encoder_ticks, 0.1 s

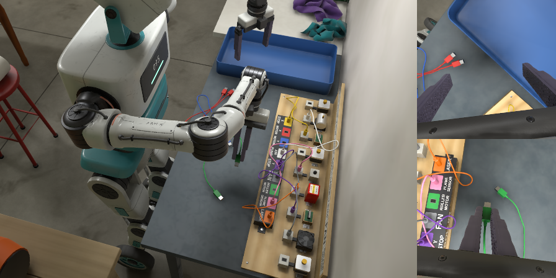R joints 97 1 -104 86 96 -102 -5, 411 -51 141, -1 -43 -90, -100 3 0, 15. L joints 103 86 -98 116 93 -95 -10, 359 419 177, 0 0 -100, 64 77 0, 128. Torso joints 401. Base. Camera 485 -726 1124, -15 58 -80, 97 26 1
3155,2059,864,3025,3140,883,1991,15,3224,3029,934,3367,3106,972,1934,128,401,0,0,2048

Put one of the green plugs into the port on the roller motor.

3148,2179,905,3000,3169,914,2088,0,3224,3029,934,3367,3106,972,1934,128,401,0,0,2048
